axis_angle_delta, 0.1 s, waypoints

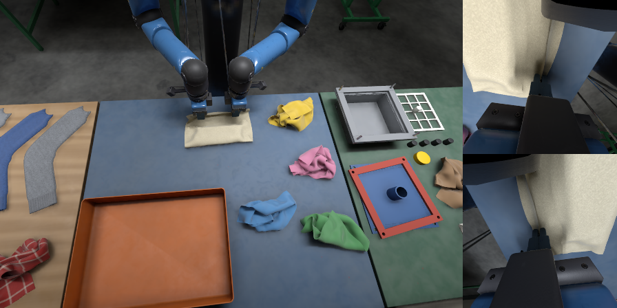R 290 -71 13, 0 0 -100, 99 14 0, 3. L 271 63 13, 0 0 -100, -99 -14 0, 2. Base. Camera 738 10 704, -39 5 -92, 0 100 6

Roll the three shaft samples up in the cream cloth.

right position: 0.2 0.0 -0.1; rotation: 0.54 -0.74 -0.40 0.3; gripper: 0.3
left position: 0.1 0.0 -0.1; rotation: 0.60 -0.79 -0.11 0.3; gripper: 0.3
base: 0.0 0.0 0.0
